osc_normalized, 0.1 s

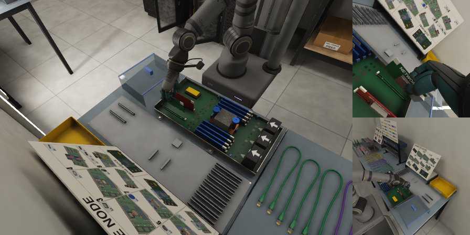R 457 -52 96, -2 0 -100, 100 0 -2, 5, tips 13 31 104, 18 49 105, 4 49 106. Base. Camera 822 309 684, -42 -40 -81, -63 77 -5

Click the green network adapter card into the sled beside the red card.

[-0.004, -0.003, -0.028, 0.007, 0.002, -0.002, 1.00, 0.000, 0.000, 0.000, 0.000, 0.000, 0.000, 0.000, 0.000, 0.000, 0.000, 0.000, 0.000]
